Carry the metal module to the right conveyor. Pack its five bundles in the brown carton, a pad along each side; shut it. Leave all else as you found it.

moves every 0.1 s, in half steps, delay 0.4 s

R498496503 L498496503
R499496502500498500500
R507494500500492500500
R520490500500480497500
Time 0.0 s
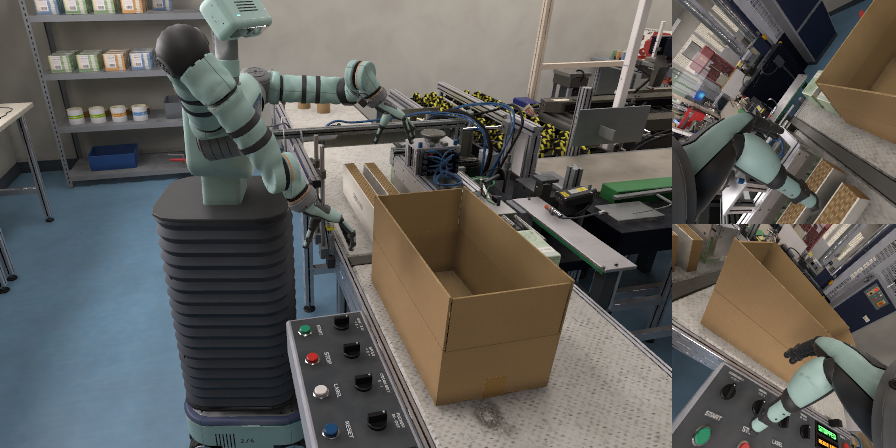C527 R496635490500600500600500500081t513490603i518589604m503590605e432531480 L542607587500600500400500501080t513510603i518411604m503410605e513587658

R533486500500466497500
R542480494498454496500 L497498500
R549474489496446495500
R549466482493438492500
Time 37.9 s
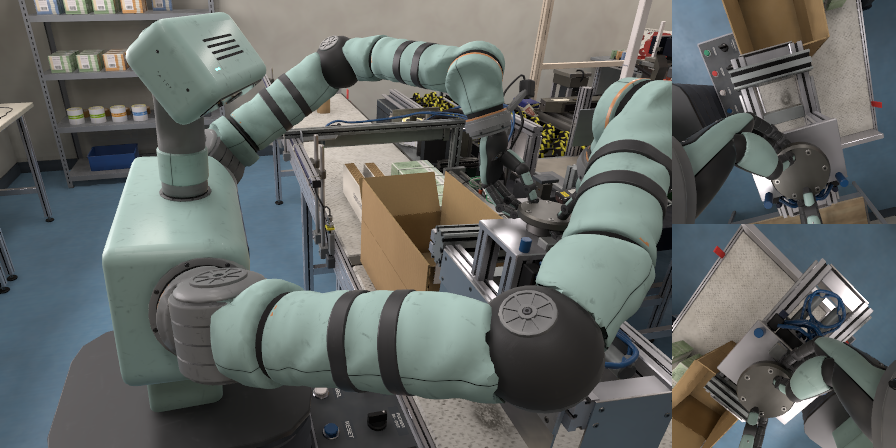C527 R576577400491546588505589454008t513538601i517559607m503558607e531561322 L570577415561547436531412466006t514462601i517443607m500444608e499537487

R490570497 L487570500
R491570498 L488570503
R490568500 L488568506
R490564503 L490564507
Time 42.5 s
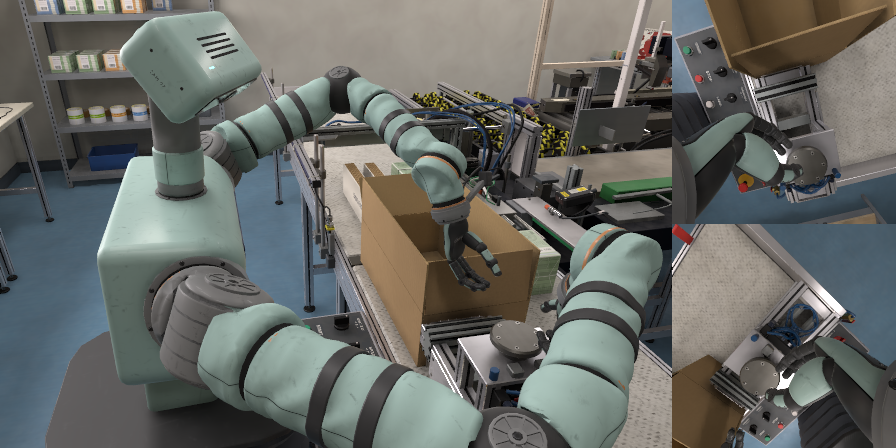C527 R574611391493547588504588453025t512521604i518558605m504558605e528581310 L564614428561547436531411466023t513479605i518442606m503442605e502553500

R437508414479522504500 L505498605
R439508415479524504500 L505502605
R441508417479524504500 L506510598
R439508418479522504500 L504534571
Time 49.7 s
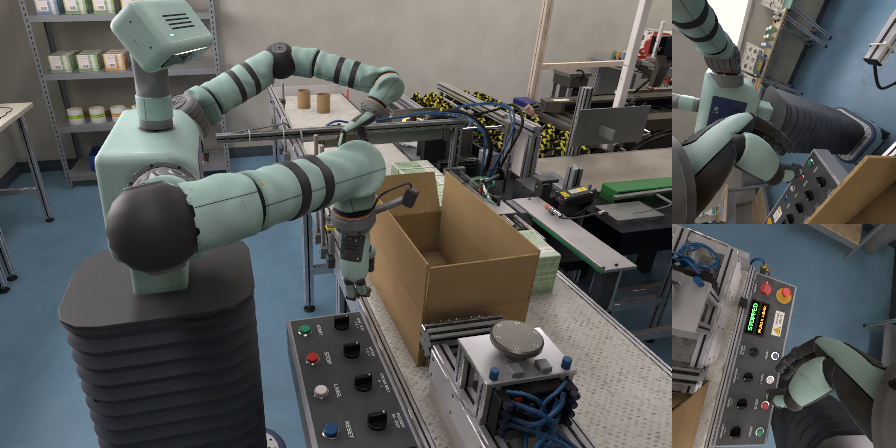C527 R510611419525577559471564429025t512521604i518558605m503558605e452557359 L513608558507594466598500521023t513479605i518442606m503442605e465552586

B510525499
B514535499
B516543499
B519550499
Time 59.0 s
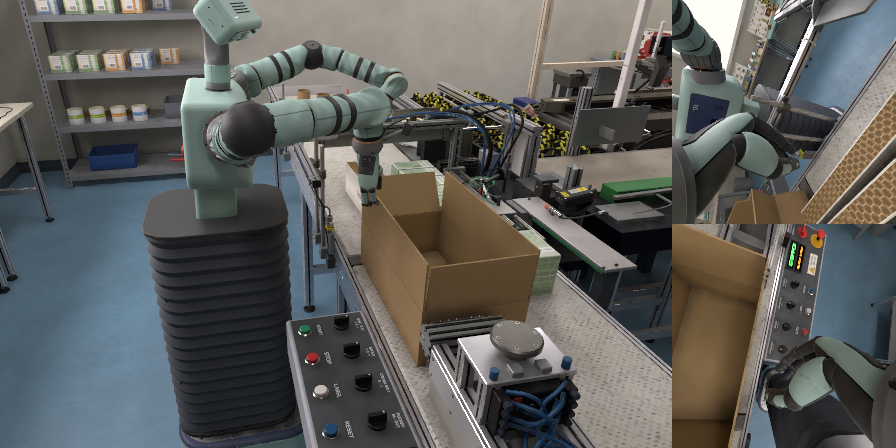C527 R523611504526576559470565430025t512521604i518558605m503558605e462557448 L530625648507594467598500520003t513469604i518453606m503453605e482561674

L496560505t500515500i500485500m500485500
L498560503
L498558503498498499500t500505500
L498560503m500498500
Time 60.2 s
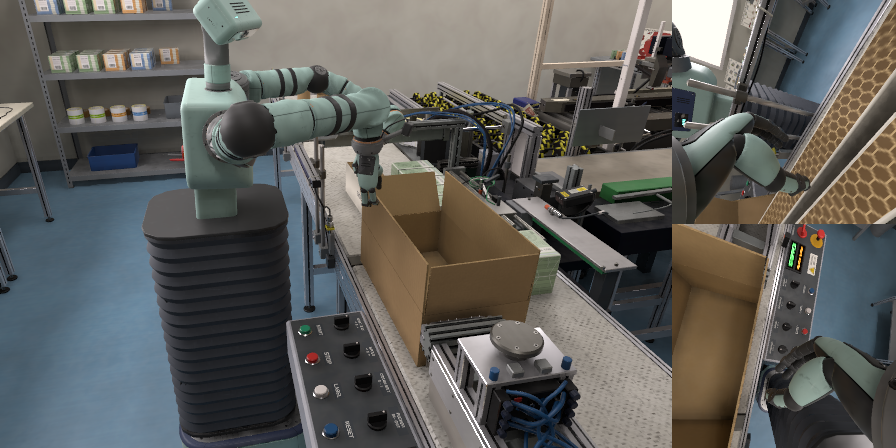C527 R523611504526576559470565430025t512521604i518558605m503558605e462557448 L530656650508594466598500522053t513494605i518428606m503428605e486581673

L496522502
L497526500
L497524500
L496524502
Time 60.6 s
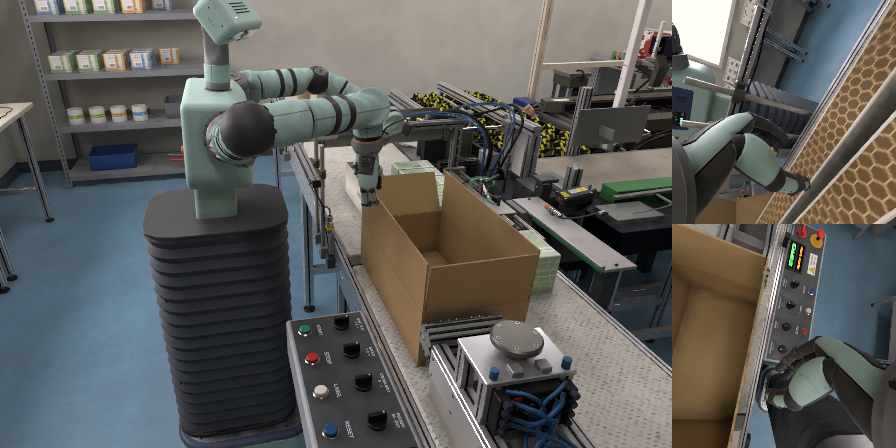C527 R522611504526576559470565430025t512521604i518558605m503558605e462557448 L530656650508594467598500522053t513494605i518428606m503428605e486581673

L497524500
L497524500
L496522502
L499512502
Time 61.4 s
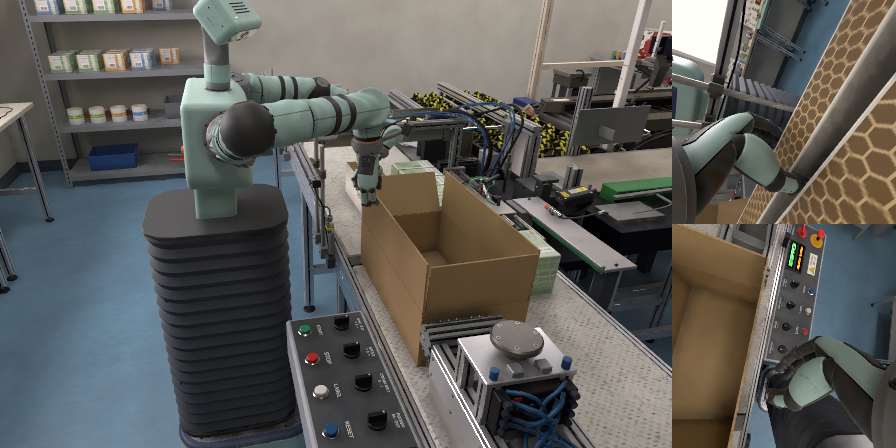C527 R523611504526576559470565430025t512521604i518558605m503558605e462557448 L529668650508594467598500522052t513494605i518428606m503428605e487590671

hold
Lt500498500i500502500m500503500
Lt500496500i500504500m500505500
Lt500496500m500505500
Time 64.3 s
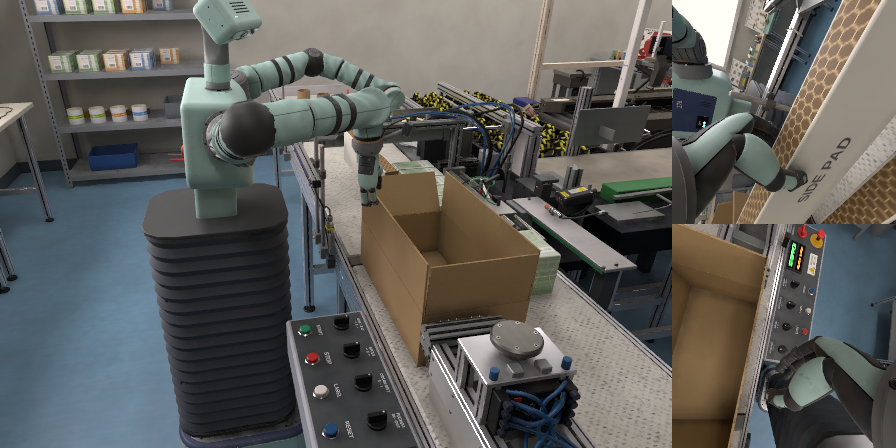C527 R523611504526576559470565430025t512521604i518558605m503558605e462557448 L529633650508594467597499522038t513488604i517437605m503437605e482567676

L496396502t500480496
L492402514500496500500
L482414529500488500500
L470442555500478500500
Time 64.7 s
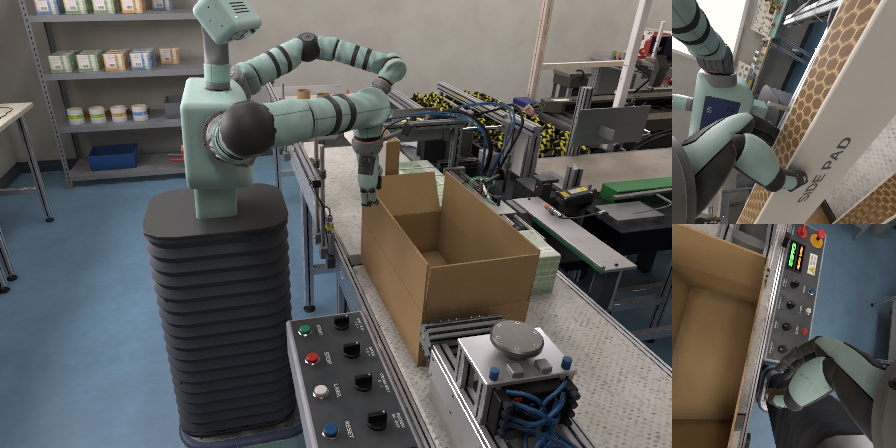C527 R523611504526576559470565430025t512521604i518558605m503558605e463557448 L529610650508594467598499522038t513488604i517437605m503437605e479555676

L460470578500470500500
L455490589500468500500
L455498589500466500500
L457502586501466498500e444504543
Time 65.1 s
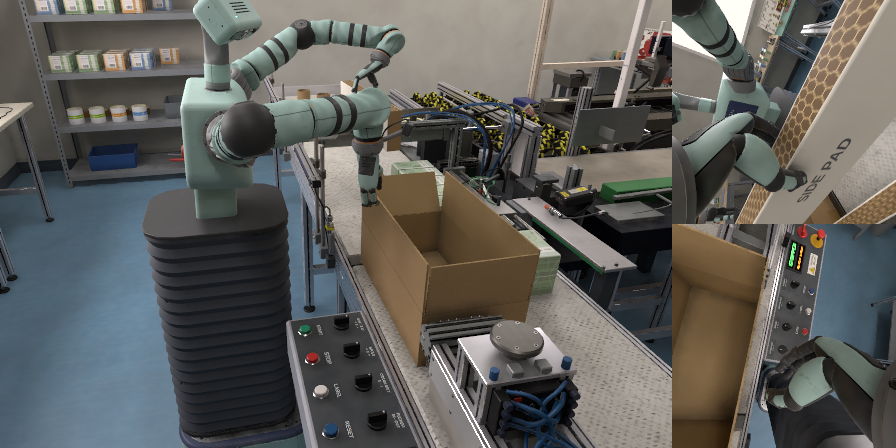C527 R523611504526576559470565430025t512521604i518558605m503558605e463557448 L527591655511594468596499529038t513488604i517437605m503437605e475545674

L458502581501468498500
L466500564501474498500
L476500545502482501500
L487498523502490501500
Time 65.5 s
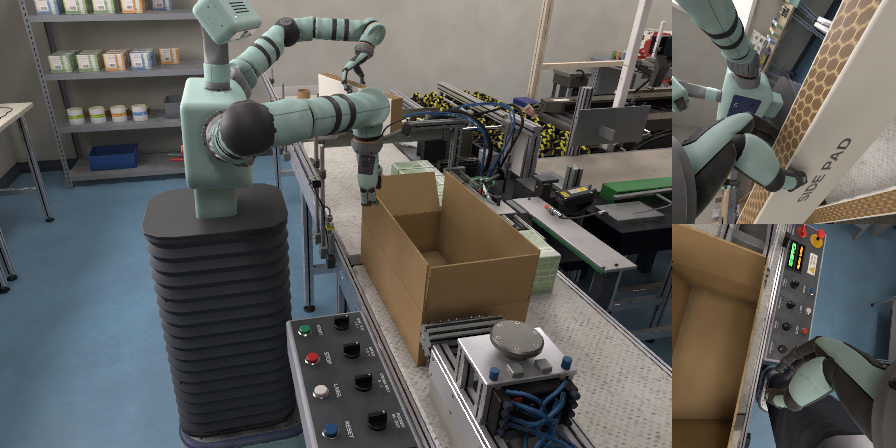C527 R522611505526576559470565430025t512521604i518558605m503558605e463557448 L518589674519594471585499552038t513488604i517437605m503437605e461545686

hold
hold
L497496498
hold
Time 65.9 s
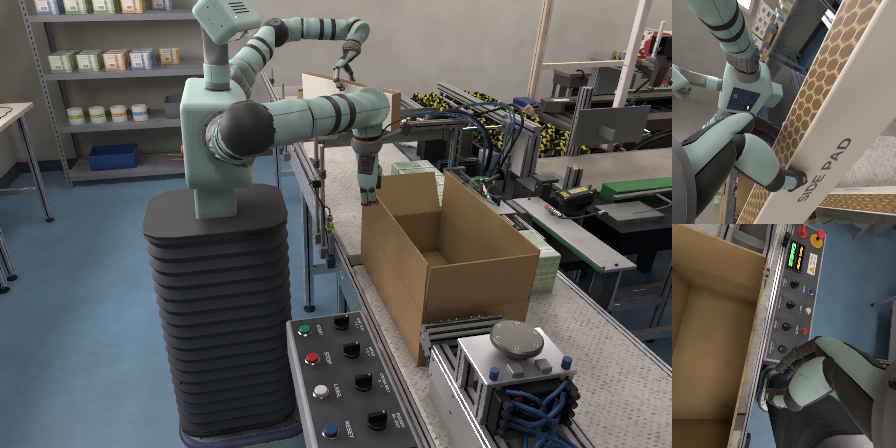C527 R522611505526576559470565430025t512521604i518558605m503558605e463557448 L512590687524594476575498566038t513488604i517437605m503437605e452546693

B499494496
B497483488
B495472479
L499490479 B493461472
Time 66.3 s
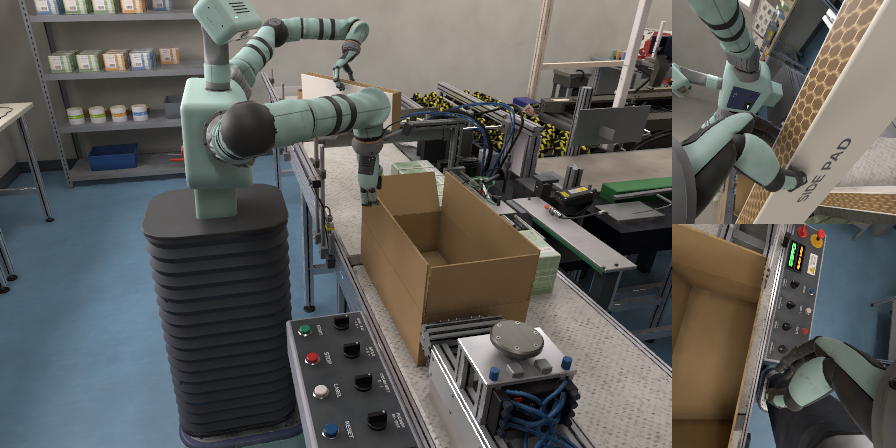C527 R523611505526576559470565430025t512521604i518558605m503558605e463557448 L512590687524594476574498567038t513488604i517437605m503437605e451546693

B491452465
B490445460
B489440456
B488437455
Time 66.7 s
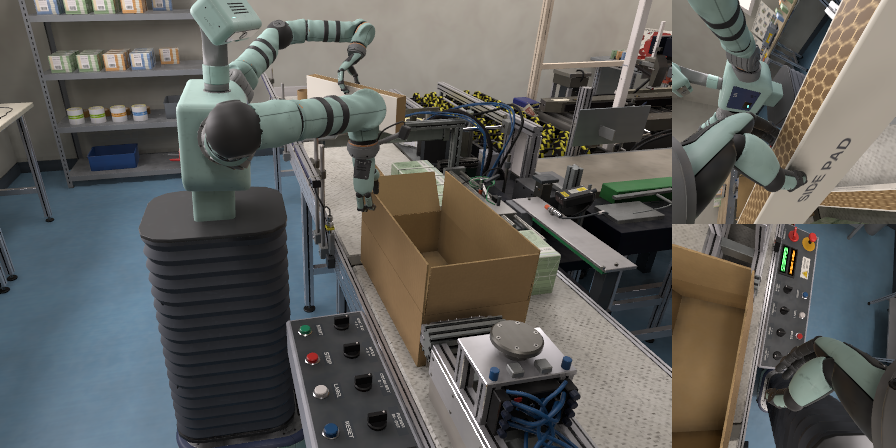C527 R519610493528577558467564431025t512521604i518558605m503558605e458557439 L517590676523594474577498563038t513488604i517437605m503437605e455546685

B487437455
B488439456
B489444458
B490450463
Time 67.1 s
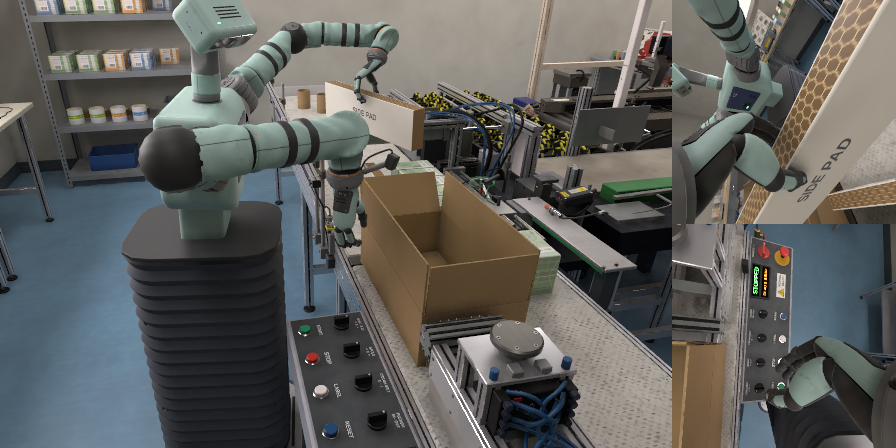C527 R508611454535576554458565436025t512521604i518558605m503558605e442557412 L529590636520594472585498553038t513488604i517437605m503437605e468546656

B492458470
B495468477
B497480485
B499491493
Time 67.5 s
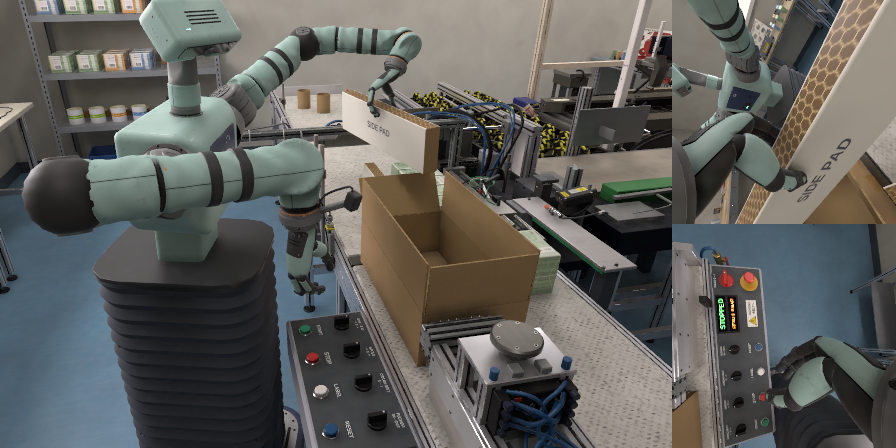C527 R491611416542576549450565443025t512521604i518558605m503558605e420557384 L536589594516594470591497541038t513488604i517437605m503437605e479546622

B502491493
B506479483
B509465472
B511455465
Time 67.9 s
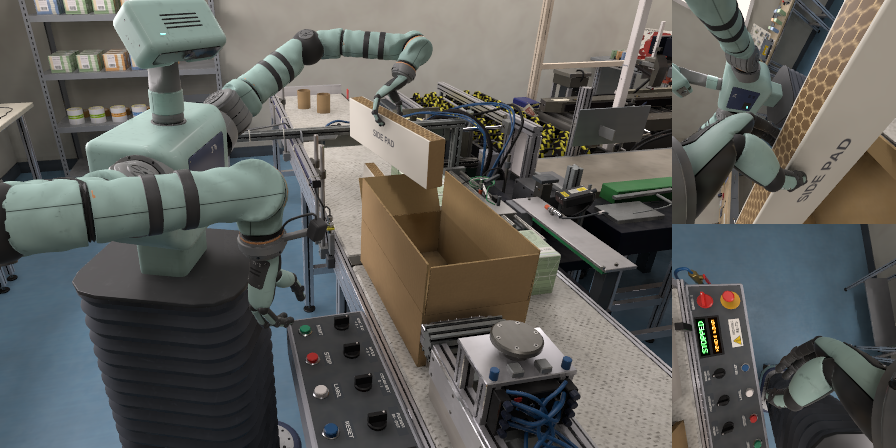C527 R482611400545576547447565446025t512521604i518558605m503558605e407558370 L537589574514594469593497536038t513488604i517437605m503437605e483546603

B512451463
B512455465
B510465473
B505481485
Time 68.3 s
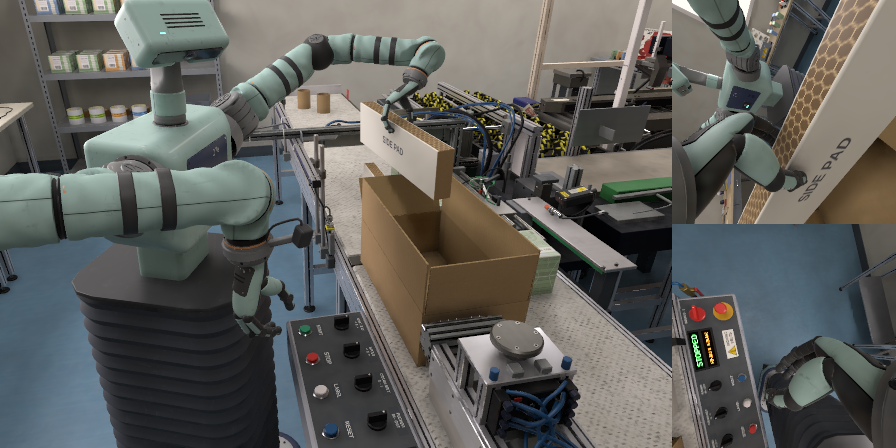C527 R477610388548577542443564448025t512521604i518558605m503558605e400557361 L543591559512594467595498530038t513488604i517437605m503437605e489546590

hold
hold
hold
hold
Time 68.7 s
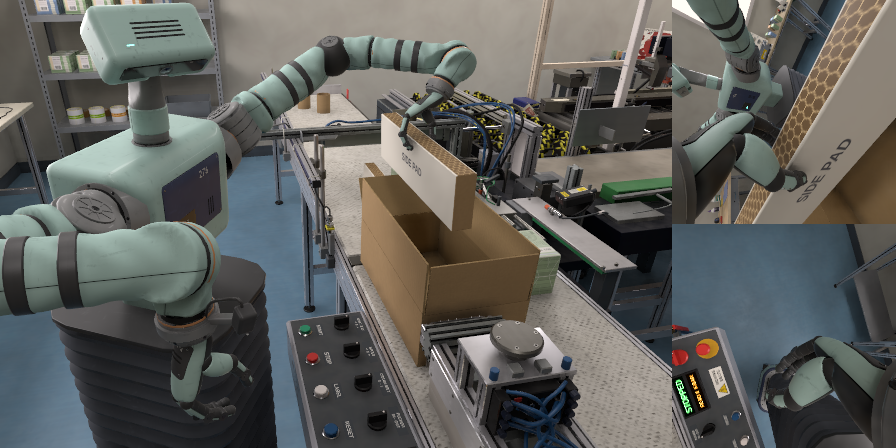C527 R467612358552576540439565455025t512521604i518558605m503558605e387557343 L548589522509594468598497520038t513488604i517437605m503437605e498546562

hold
hold
hold
hold
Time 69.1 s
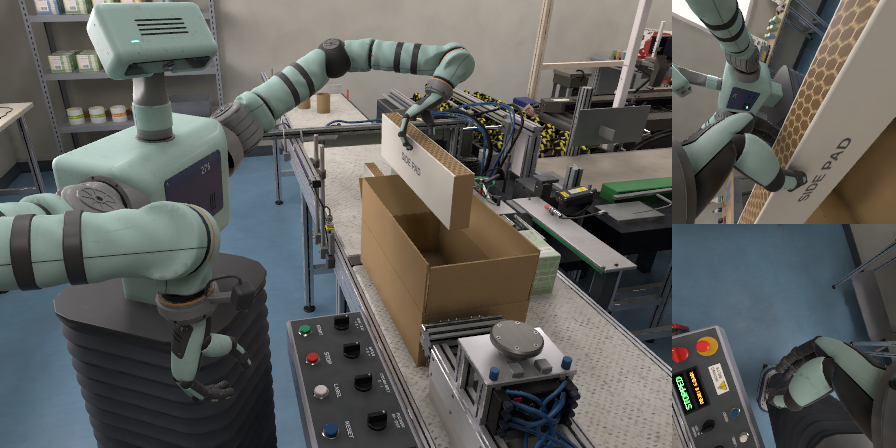C527 R466610364552577538439564454025t512521604i518558605m503558605e386557342 L549590527509594466598498520038t513488604i517437605m503437605e499546561

hold
hold
L500528497
L500560490499500502500
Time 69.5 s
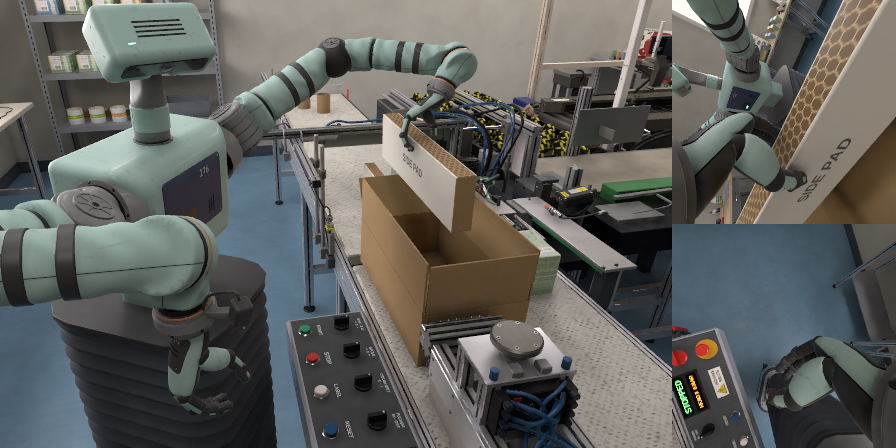C527 R466611360552576539439565455025t512521604i518558605m503558605e386557342 L549589524509594467598497520038t513488604i517437605m503437605e499546560

L501582488499500504500
L502596491
L500602493499500502500
L500598493498500503500
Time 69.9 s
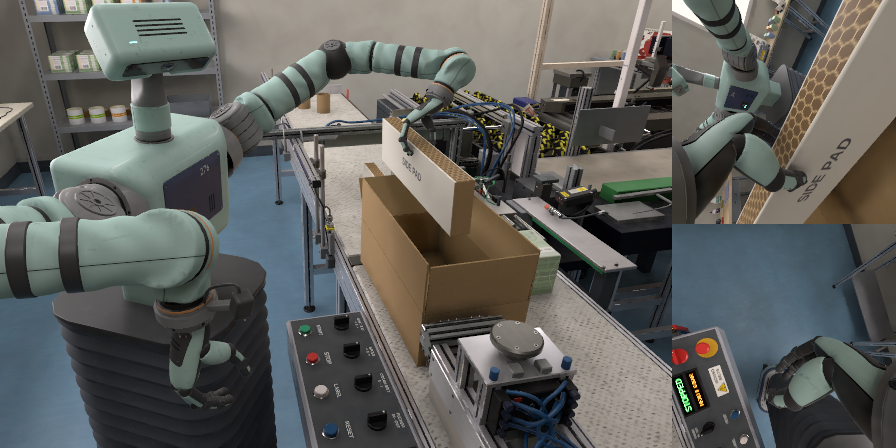C527 R466611362552576538439565455025t512521604i518558605m503558605e386557342 L549595525509594467598498520038t513488604i517437605m503437605e499547561

L499578494
L499554494
L497526498
hold
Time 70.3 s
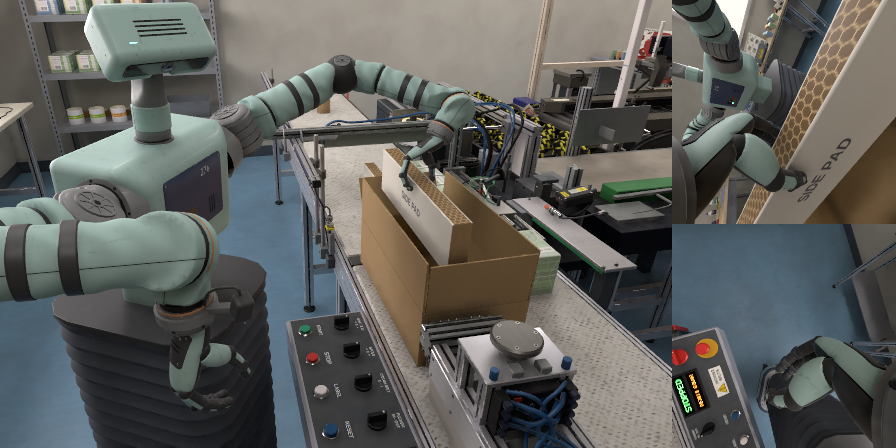C527 R467611361552576538439565455025t512521604i518558605m503558605e386557342 L550617522506594466598501520038t513488604i517437605m503437605e504556561

L497496500
hold
L499496502
hold
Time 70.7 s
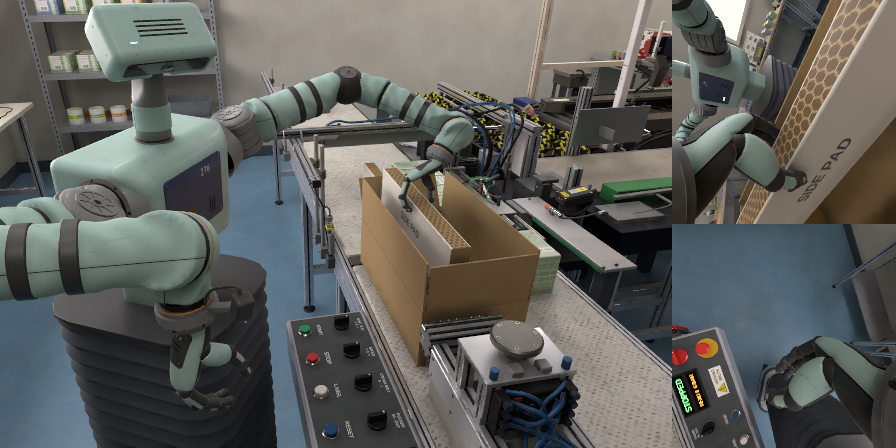C527 R467611361552576538439565455025t512521604i518558605m503558605e386557342 L550627521505594466598502520038t513488604i517437605m503437605e506562559

L498500496499500502500
L498508486e512504484
L499516484499500502500
L500520490499500504500
L498526496499500504500
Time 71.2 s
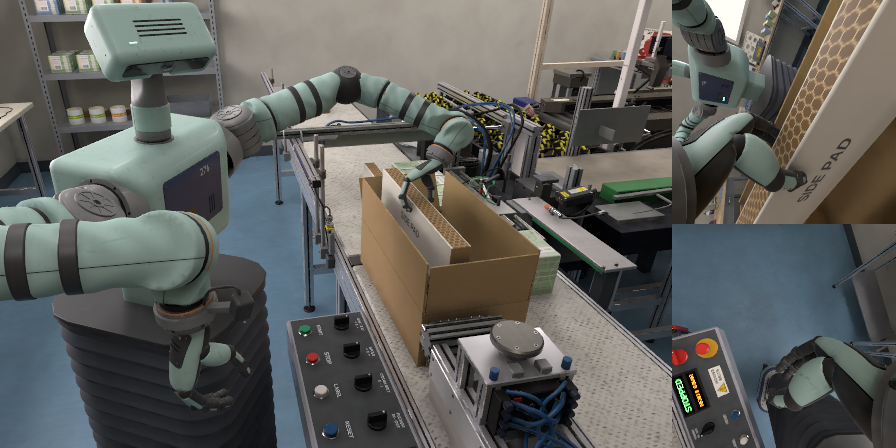C527 R466611361552576538439565455025t512521604i518558605m503558605e386557342 L550627521505594466598502520038t513488604i517437605m503437605e506562559

L496534499498500506500
L494540501498500509500
L494546501497498510500
L494548501496498512500
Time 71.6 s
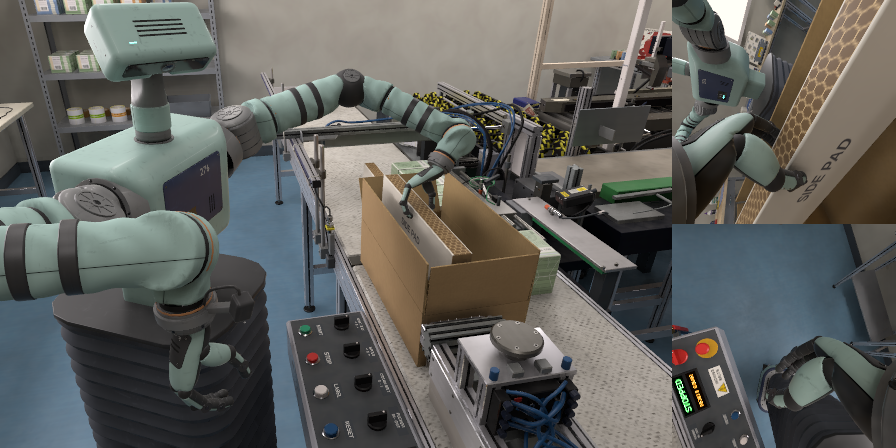C527 R466611361552576538439565455025t512521604i518558605m503558605e386557342 L550631518503594465598504520038t513488604i517437605m503437605e509564556

L494550501497500513500
L494550501499500512500
L494550501497500510500t499480496
L493548500497500510500
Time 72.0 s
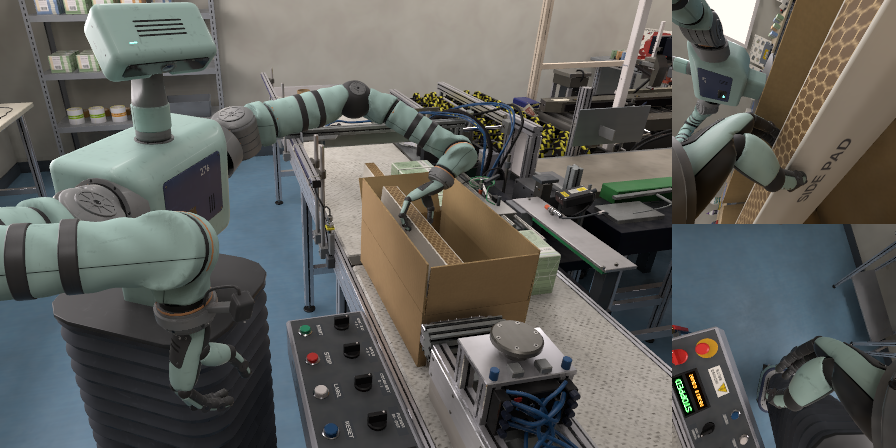C527 R466611361552576538439565455025t512521604i518558605m503558605e386557342 L550640518497593464597511520038t513488604i517437605m503437605e512571553

L490546500497500510500
L488538499498500509500
L484530498
L480522497t502480497i500512498
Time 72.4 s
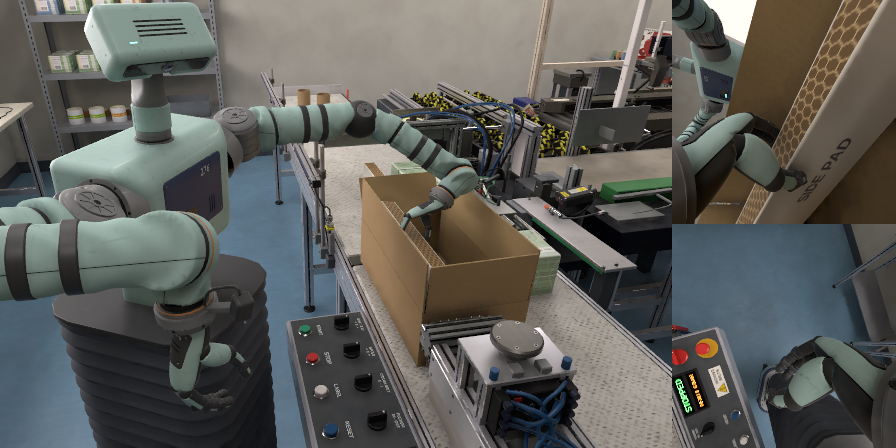C527 R467611361552576538439565455025t512521604i518558605m503558605e386557342 L549652518487591462596521520038t512488604i517437605m503437605e515582548

L477516497
L484514498
L496510502
L502506501
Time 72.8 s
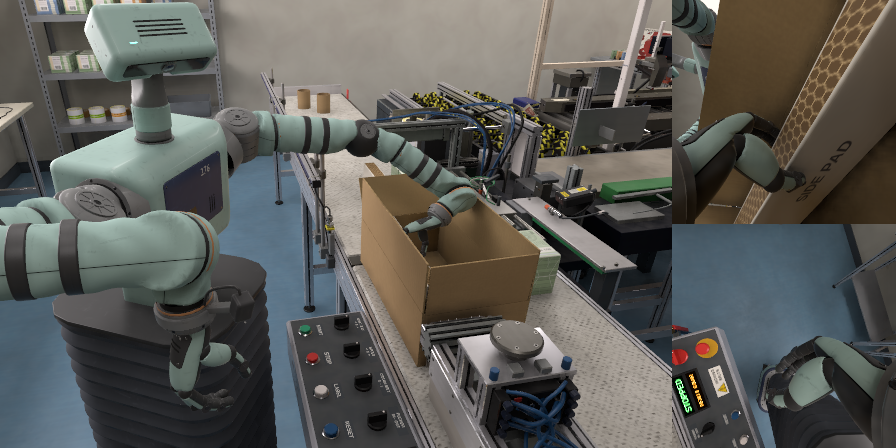C527 R467611361552576538439565455025t512521604i518558605m503558605e386557342 L546662517481590460594528520038t511488604i517437605m503437605e516591544

L502508501
L500506500
hold
hold
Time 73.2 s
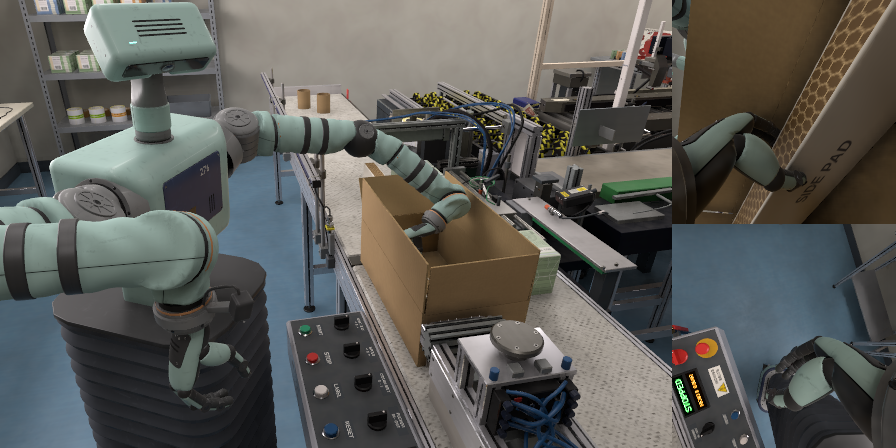C527 R466611361552576538439565455025t512521604i518558605m503558605e386557342 L544666517482590460594528520038t512488605i517437605m503437605e515592545

hold
hold
L499500502t501490499i500506499m500504499
Lt500501500i500501500m500501500
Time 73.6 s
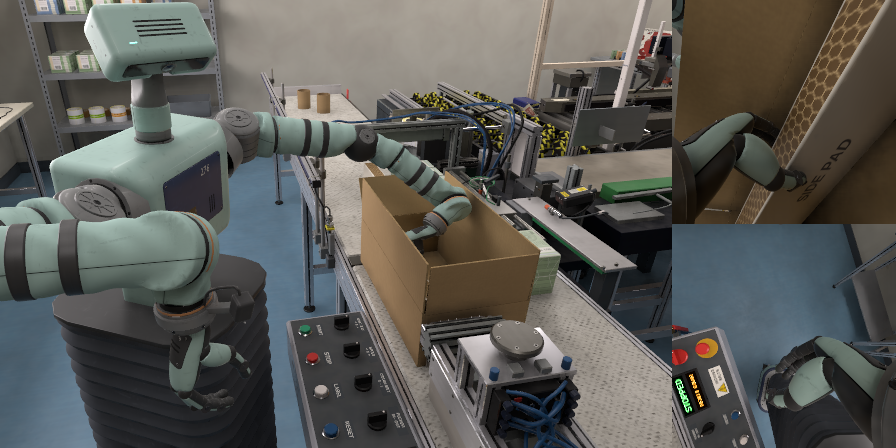C527 R466611361552576539439565455025t512521604i518558605m503558605e386557342 L544667517482590460594528520038t512488605i517437605m503437605e515594544

L500498503i500499500m500499500
Lt500501500i500498500m500498500
L500496503t500501500i500498500m500497500
L499490504t500502500i500497500m500497500
L501482508t500506500i500492500m500493500
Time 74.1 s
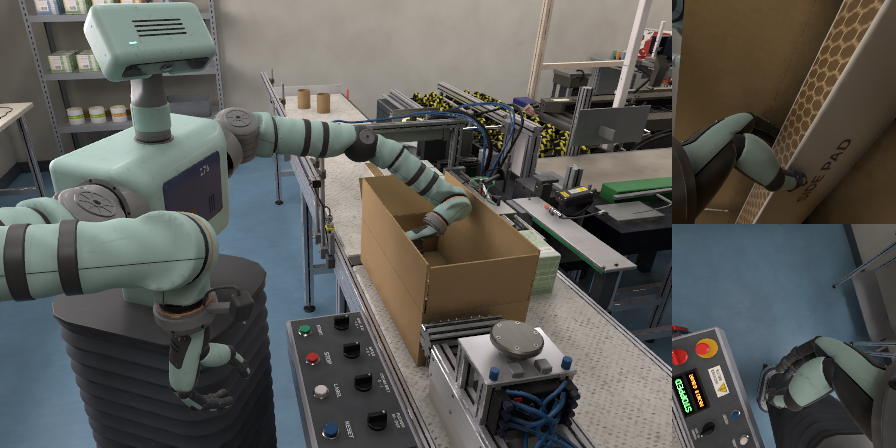C527 R466611361552576539439565455025t512521604i518558605m503558605e386557342 L544667517482590460594528520039t512489605i517437605m503436605e515594544

L503472512t501504500i500493500
L503464515t501502500
L505456516m501498500
L507442523
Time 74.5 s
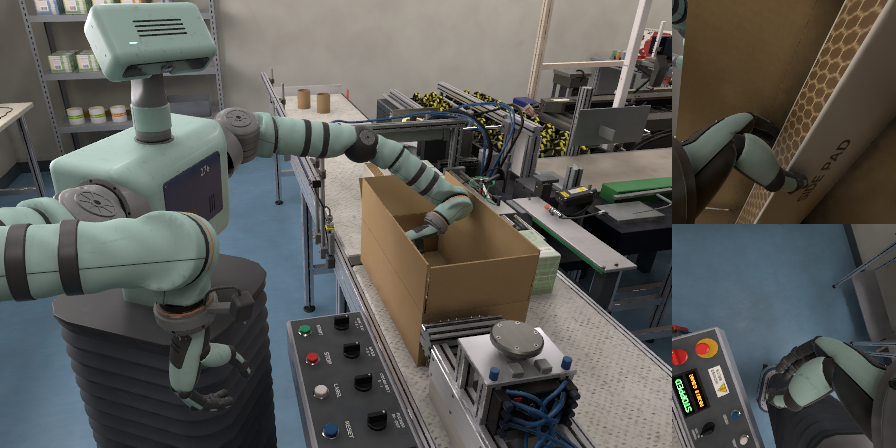C527 R467611361552576539439565455025t512521604i518558605m503558605e386557342 L545667518482590461594528520044t512491605i517434605m503434605e515594544

L509426525
L504408518e499438512
L501396508
L498392503
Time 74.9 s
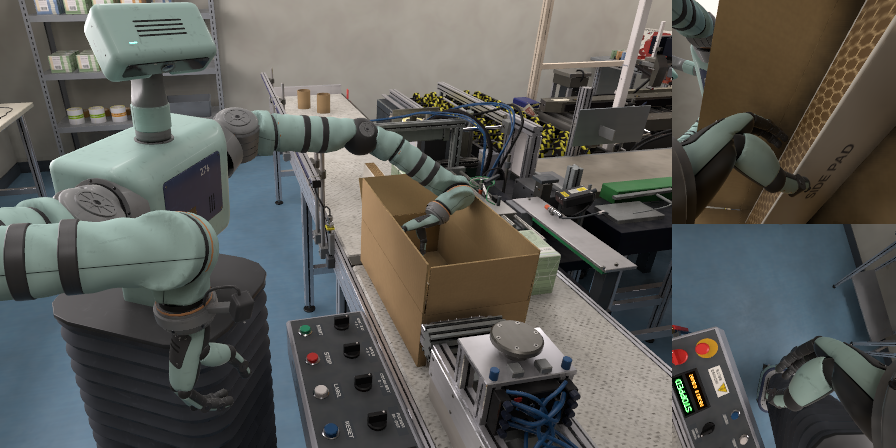C527 R466611361552576538439565455025t512521604i518558605m503558605e386557342 L546659521482590461594527520054t513494605i517428605m503428605e515590546

L494392501
L496392499
L496396499
L497416500
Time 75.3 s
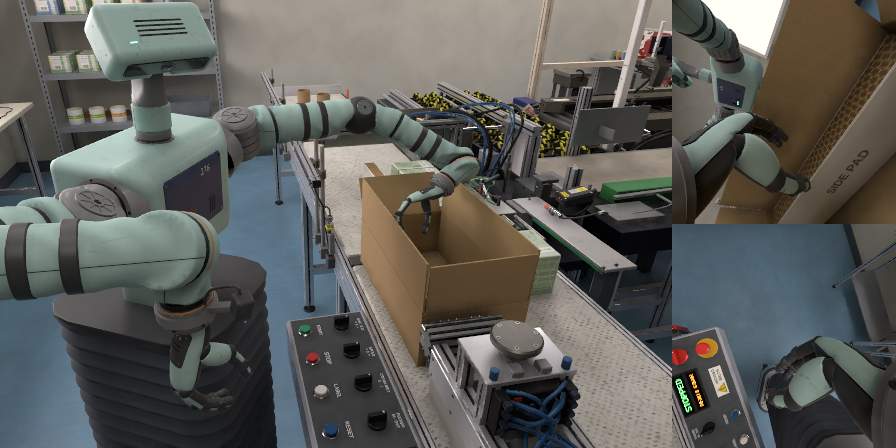C527 R467611361552576538439565455025t512521604i518558605m503558605e386557342 L548640525483590460594527520054t513494605i517427605m504427605e514576550

L498440499
L497470498
L496490499
hold
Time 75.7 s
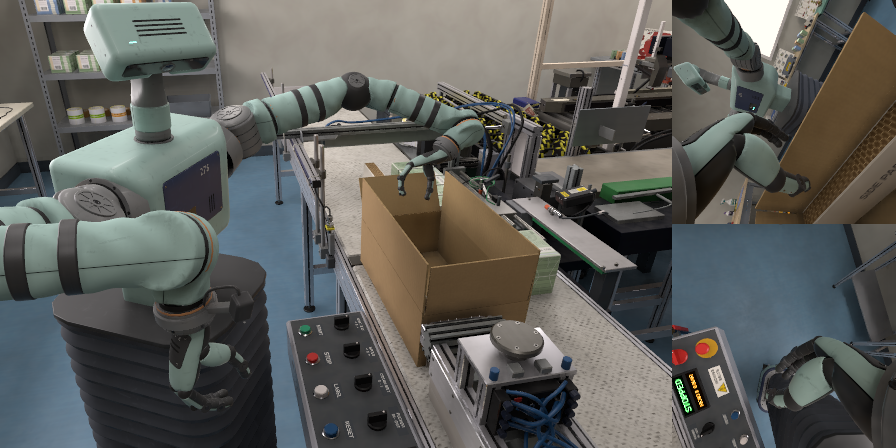C527 R466611361552576539439565455025t512521604i518558605m503558605e386557342 L548617525483590461594527520054t513494605i517427605m504427605e510563553

hold
L497498500
hold
hold
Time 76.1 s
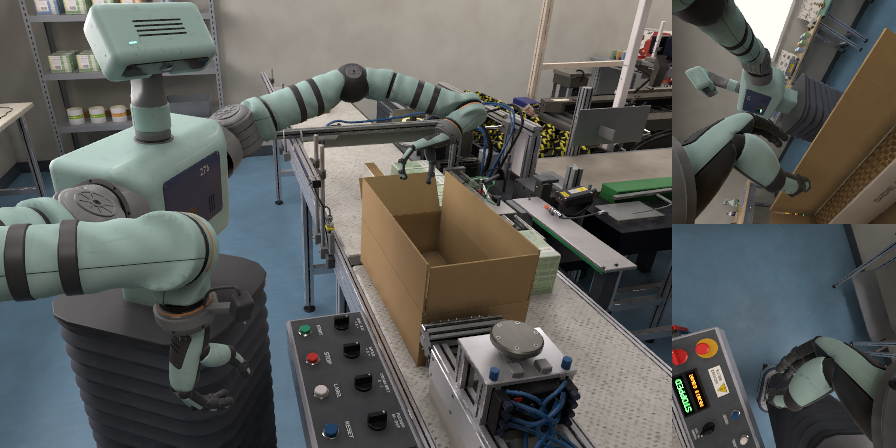C527 R466611361552576539439565455025t512521604i518558605m503558605e386557342 L548609525482590461594527520054t513494605i517427605m504427605e509559552

L497500500498500499500
L499504502495502496500
L499506502493502492500
L501510498491500488500e498498506
L505514496488500486500
L508514493485498481500
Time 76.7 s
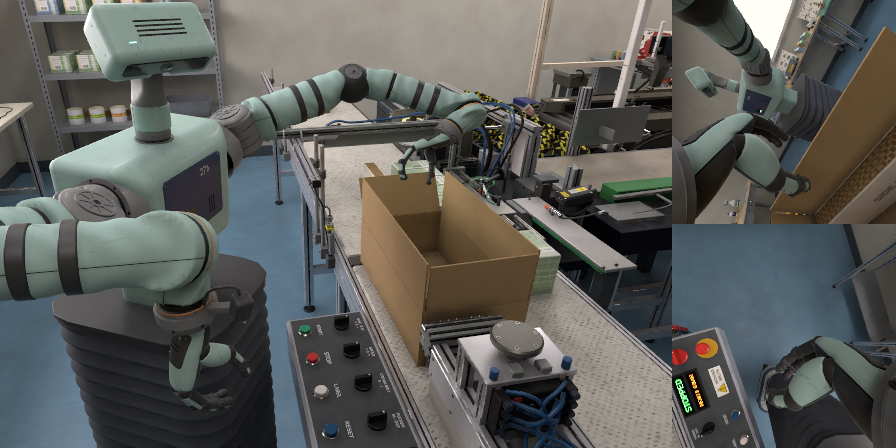C527 R466611361552576538439565455025t512521604i518558605m503558605e386557342 L548610524482590460594527519054t513494605i517427605m504427605e509560552

L514516488483494477500
L521514483479488474500
L528512476478482470500e487502523
L538504471476474469500
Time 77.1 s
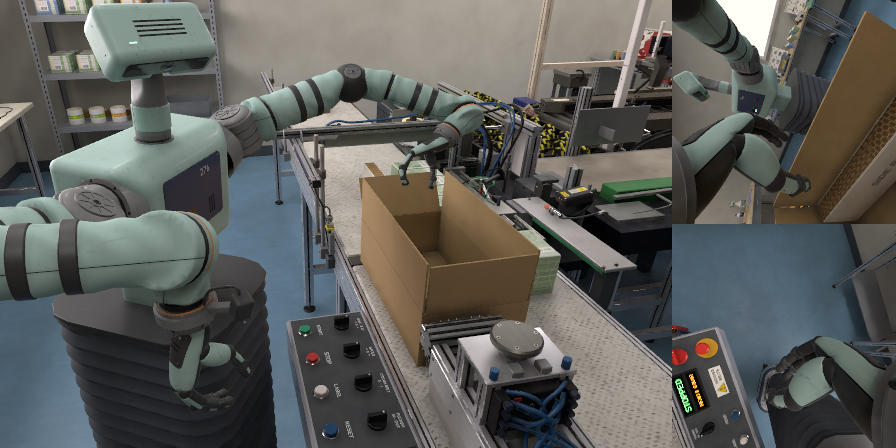C527 R466611361552576539439565455025t512521604i518558605m503558605e386557342 L550613524490588453597520517054t513494605i517427605m504427605e509560554

L547494468474464468500
L556482470472452468500
L565468474468444473500
L572456485467436477500
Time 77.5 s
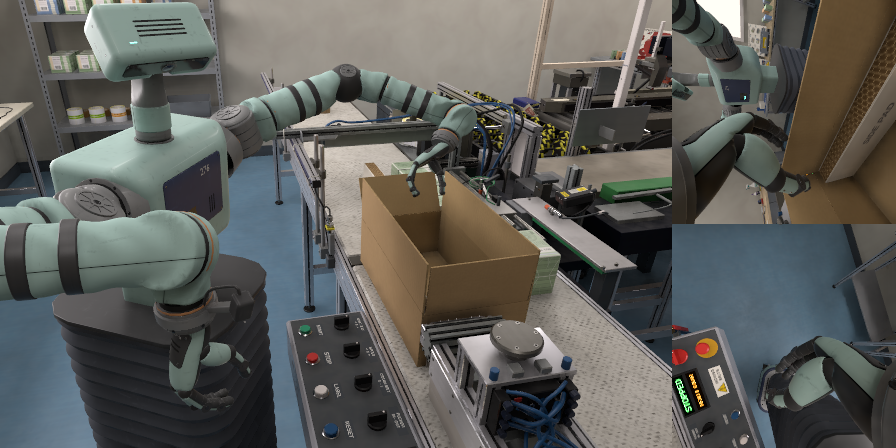C527 R466611361552576538439565455025t512521604i518558605m503558605e386557342 L556617518513579440597503525054t513494605i517427605m504427605e506561559

L576448500467426484500
L577442518463420492500
L574440539463416499500
L565444560462412506500
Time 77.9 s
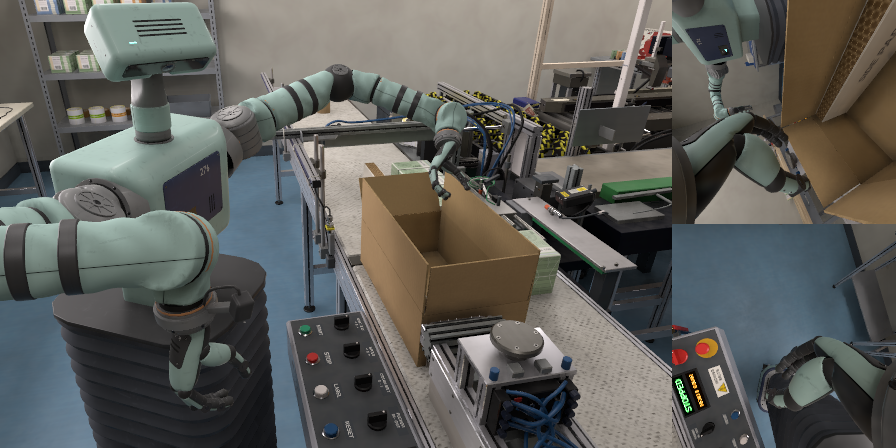C527 R466611361552576539439565455025t512521604i518558605m503558605e386557342 L572612512551559437580493559054t513494605i517427605m504427605e502562566

L552452577462412514500
L535466590463414519500
L517482596463416525500
L499496600466418532500
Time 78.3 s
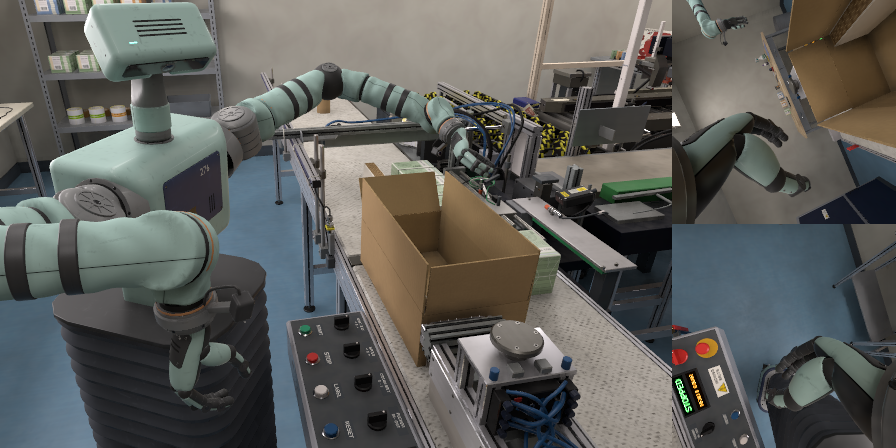C527 R466611361552576539439565455025t512521604i518558605m503558605e386557342 L590599518583544467531512594054t513494605i517427605m504427605e495563574

L478506597469424534500e466494522
L462514589472428536500e466498522
L448524581475434539500e467498520
L436524570479442537500
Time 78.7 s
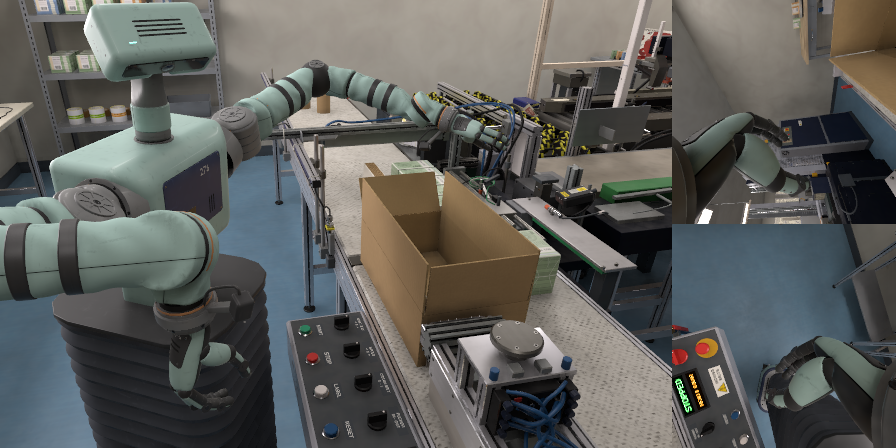C527 R466611361552576538439565455025t512521604i518558605m503558605e386557342 L597595539583556509466537586054t513494605i517427605m504427605e488562580

L431526558483446535500
L427522545486452535500
L428518538490460533500
L431514530492466530500
